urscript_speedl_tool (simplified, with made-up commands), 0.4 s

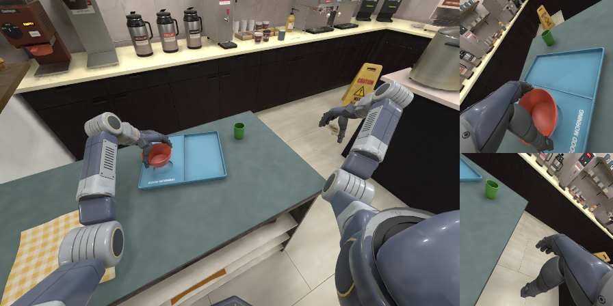R 401 460 576, 0 100 0, -31 0 95, 89, tips 15 -5 125, 21 99 125, 4 99 125, -12 100 122, -28 100 105. L -278 517 500, 0 100 0, -48 0 -87, 96, tips 15 13 122, 21 -107 122, 4 -106 125, -12 -104 121, -28 -101 104. Base. Head -19 45. Camera 612, 0 71 70, 100 0 0

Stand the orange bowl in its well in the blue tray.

right: speedl(in_tool([0.000, 0.000, 0.000, 0.00, 0.00, 0.00]), a=5)
right: rq_move(18)
right: set_thumb([0.000, 0.000, 0.000])
right: set_index([0.000, 0.000, 0.000])
right: set_middle([0.000, 0.000, 0.000])
right: set_ring([0.000, 0.000, 0.000])
right: set_little([0.000, 0.000, 0.000])
left: speedl(in_tool([0.004, -0.008, 0.064, 0.00, 0.00, 0.00]), a=5)
left: rq_move(18)
left: set_thumb([0.000, 0.000, 0.000])
left: set_index([0.000, 0.000, 0.000])
left: set_middle([0.000, 0.000, 0.000])
left: set_ring([0.000, 0.000, 0.000])
left: set_little([0.000, 0.000, 0.000])
set_base([0.000, 0.000, 0.000])
set_head([0.00, 0.00])
